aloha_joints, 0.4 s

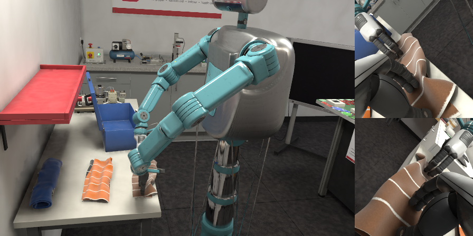R joints 49 24 -97 64 104 -28 -66, 386 -70 18, 0 1 -100, 11 99 1, 43, tips 16 18 125, 21 75 125, 4 76 125. L joints 64 18 -130 52 -14 33 66, 403 119 18, 0 -1 -100, 10 100 -1, 42, tips 15 -18 125, 21 -75 125, 4 -76 125. Torso joints 539. Base. Camera 512 1192 768, -20 -91 -37, -98 19 6
[1.120, 0.309, -2.269, 0.905, -0.244, 0.575, 1.158, 0.44, 0.015, -0.018, 0.125, 0.021, -0.075, 0.125, 0.004, -0.076, 0.125, 0.856, 0.412, -1.688, 1.120, 1.818, -0.485, -1.144, 0.44, 0.016, 0.018, 0.125, 0.021, 0.075, 0.125, 0.004, 0.076, 0.125, 0.539, 0.000, 0.000, 0.000]

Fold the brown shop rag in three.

[1.125, 0.292, -2.292, 0.901, -0.252, 0.557, 1.183, 0.44, 0.013, -0.018, 0.124, 0.021, -0.076, 0.125, 0.004, -0.076, 0.125, 0.882, 0.392, -1.739, 1.116, 1.763, -0.473, -1.056, 0.44, 0.014, 0.019, 0.125, 0.021, 0.075, 0.125, 0.004, 0.076, 0.125, 0.538, 0.000, 0.000, 0.000]
